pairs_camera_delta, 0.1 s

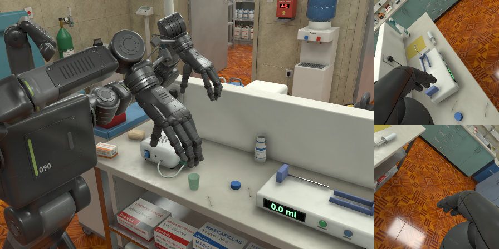R -25 52 745, 3 91 42, 80 23 -55, 96, tips 15 -12 123, 21 106 124, 4 106 125, -13 107 122, -28 104 102. L 33 -97 1116, 3 91 42, -80 -23 55, 96, tips 15 12 123, 21 -106 124, 4 -106 125, -13 -107 122, -28 -104 102. Camera 750, -3 -91 -42

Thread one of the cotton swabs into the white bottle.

R: position x=+0 y=+0 z=+0 | L: position x=+0 y=+0 z=+0 middle middle_x=+0 middle_y=+2 middle_z=+0
